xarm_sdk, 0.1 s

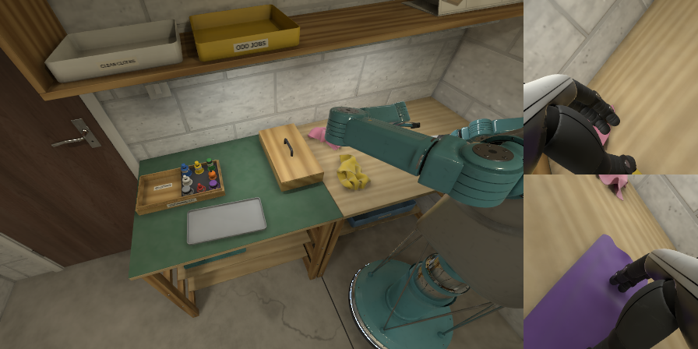R 434 -208 814, 1 1 -100, 87 49 1, 96, tips 15 -10 123, 21 103 125, 4 104 125. L 509 50 932, 1 0 -100, -97 25 -1, 39, tips 15 -20 124, 21 -74 126, 4 -74 126. Base. Camera -122 687 1609, 65 -14 -75, -28 -96 -6
right.set_servo_cartesian([433.9, -208.2, 814.4, 179.1, 0.0, 119.5])
right.set_gripper_position(850)
right.move_thumb(15.4, -9.8, 123.5)
right.move_index(21.2, 103.2, 125.1)
right.move_middle(4.3, 103.7, 125.0)
left.set_servo_cartesian([509.1, 50.4, 932.3, -179.5, 0.0, -104.7])
left.set_gripper_position(349)
left.move_thumb(14.7, -19.7, 124.4)
left.move_index(21.5, -73.9, 125.6)
left.move_middle(4.0, -74.3, 125.7)
base.move(0.0, 0.0, 0.0)

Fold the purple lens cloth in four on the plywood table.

right.set_servo_cartesian([425.7, -219.9, 812.5, 179.6, -0.2, 111.3])
right.move_thumb(16.0, -10.8, 123.5)
right.move_index(21.2, 104.6, 125.4)
right.move_middle(4.1, 102.3, 125.3)
left.set_servo_cartesian([509.3, 50.3, 932.3, -179.5, 0.0, -104.7])
left.move_thumb(14.8, -19.9, 124.4)
left.move_index(21.4, -73.9, 125.5)
left.move_middle(4.1, -74.4, 125.6)
base.move(0.0, 0.2, 0.0)
